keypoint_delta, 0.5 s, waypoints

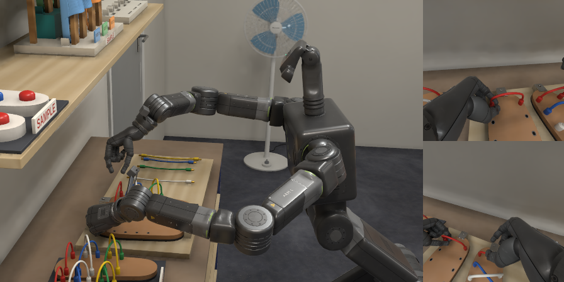R -262 761 1669, -4 88 -47, -99 0 10, 10, tips 15 29 124, 15 64 125, 7 43 75, -10 41 66, -22 39 59. L -279 857 1505, -4 77 64, 100 2 3, 0, tips 16 -38 124, 17 -52 125, 7 -44 65, -10 -41 58, -22 -41 53. Base. Camera 911, 1 37 93, 100 -3 0

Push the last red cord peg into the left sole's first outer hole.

R500500500505500499496500500t500500500i500500500m500500499r500500500l500500500 L500500497508501500492500500t500507501i498490501m500501508r500500506l501501505 B500500500
